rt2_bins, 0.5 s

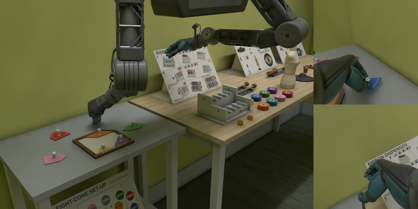R 340 -143 275, 37 76 -54, 90 -44 0, 50, tips 15 14 124, 21 79 125, 4 79 126, -12 80 122. L 366 257 51, 52 -14 -84, -26 -97 0, 3, tips 15 -33 124, 16 -58 126, 6 -44 68, -10 -40 60. Base. Camera -777 756 580, 75 -55 -37, -60 -80 -2

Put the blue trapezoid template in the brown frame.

0 128 128 128 128 128 128 123 128 128 128 128 128 128 128 128 128 128 128 128 73 159 143 129 129 170 255 128 128 128 128 128 128 128 127 124 128 126 126 128 128 128
